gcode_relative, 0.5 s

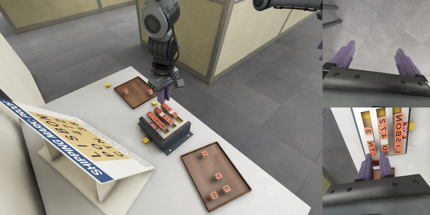R 47 -548 141, 0 1 -100, -33 -95 -1, 19. L 532 -58 217, 0 0 -100, 0 100 0, 94. Camera 257 -915 561, -34 57 -74, 87 50 -2

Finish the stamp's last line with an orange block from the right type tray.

T1 G91 G1 X71.6 Y-15.7 Z-34.5 A0.0 B-0.1 C-1.3 S8.9
